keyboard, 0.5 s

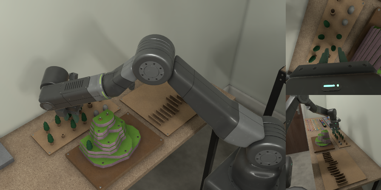R -269 902 841, 5 98 19, 96 0 -27, 30. Base. Camera 972, 0 68 73, 100 1 0

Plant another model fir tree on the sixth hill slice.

> f24
